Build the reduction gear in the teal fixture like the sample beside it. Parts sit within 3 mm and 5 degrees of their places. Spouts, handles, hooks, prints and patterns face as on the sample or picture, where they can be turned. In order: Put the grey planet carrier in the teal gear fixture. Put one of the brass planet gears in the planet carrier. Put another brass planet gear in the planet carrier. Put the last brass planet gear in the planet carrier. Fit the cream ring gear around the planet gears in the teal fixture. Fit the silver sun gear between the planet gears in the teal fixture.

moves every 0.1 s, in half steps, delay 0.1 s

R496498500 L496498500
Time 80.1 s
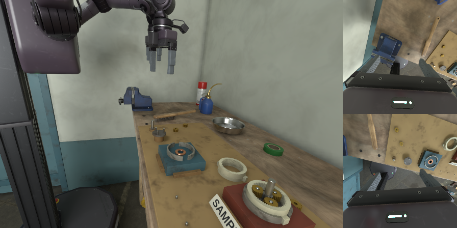C518 R491507393500600500558500419110e441415338 L474497483500600500558500419110e399423498

B498499504
B491495514
B482489527
B474483540
B468478551
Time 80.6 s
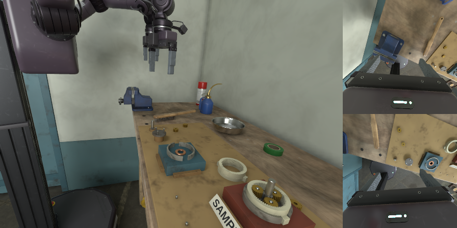C518 R490507395500600500563500422110e442415337 L469497485500600500563500422110e394422495

B462474560
B458471566
B455469571
L498502501 B455468573
B456468573
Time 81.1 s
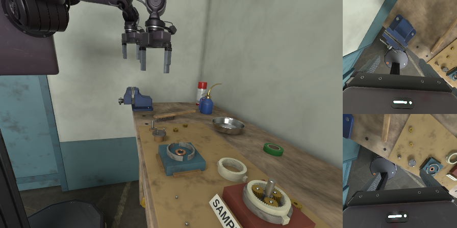C518 R484507399500600500580500440110e451415332 L440497481500600500580500440110e368423475

B457470570
B460473564
B465476556
B472480546
B479486535
